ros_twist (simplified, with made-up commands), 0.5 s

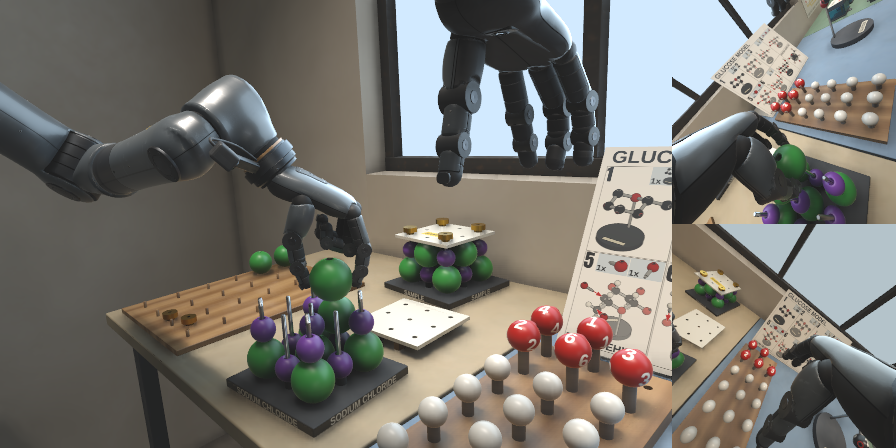R 502 -341 292, 0 0 -100, 100 0 0, 96, tips 17 -13 122, 29 106 123, 6 107 125, -18 107 121. L 487 -118 154, -1 0 -100, -85 52 1, 28, tips 17 -15 123, 26 -74 125, 6 -45 63, -14 -42 56. Base. Camera 174 -570 329, 57 80 -20, 80 -59 -8

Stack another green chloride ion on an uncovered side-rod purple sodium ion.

right_twist: {linear: {x: 0.000, y: 0.000, z: 0.000}, angular: {x: 0.00, y: 0.00, z: 0.00}}
right_gripper: {position: 0.096}
right_thumb: {thumb_x: 0.000, thumb_y: 0.000, thumb_z: 0.000}
right_index: {index_x: 0.000, index_y: 0.000, index_z: 0.000}
right_middle: {middle_x: 0.000, middle_y: 0.000, middle_z: 0.000}
right_ring: {ring_x: 0.000, ring_y: 0.000, ring_z: 0.000}
left_twist: {linear: {x: 0.004, y: -0.003, z: -0.021}, angular: {x: 0.00, y: 0.00, z: 0.00}}
left_gripper: {position: 0.013}
left_thumb: {thumb_x: 0.000, thumb_y: 0.000, thumb_z: 0.000}
left_index: {index_x: 0.000, index_y: 0.000, index_z: 0.000}
left_middle: {middle_x: 0.000, middle_y: 0.000, middle_z: 0.000}
left_ring: {ring_x: 0.000, ring_y: 0.000, ring_z: 0.000}
cmd_vel: {linear: {x: 0.000, y: 0.000}, angular: {z: 0.000}}
